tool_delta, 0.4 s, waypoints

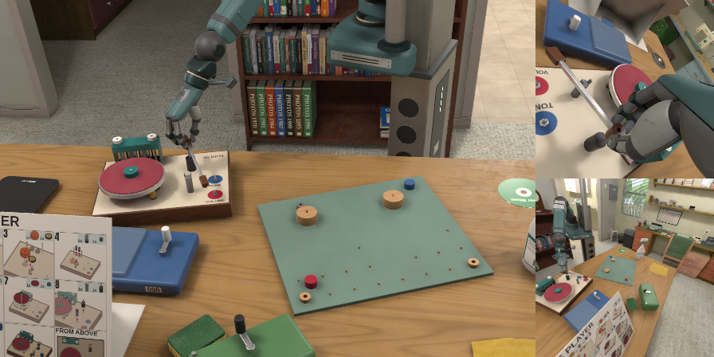R -254 789 1327, 0 100 0, -76 0 -65, 12, tips 15 32 124, 24 59 125, 6 58 124. Base. Camera 924, -4 57 82, 100 6 0

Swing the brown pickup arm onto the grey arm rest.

R498500483498510514488t501509498i498493498m500496498 B500500500
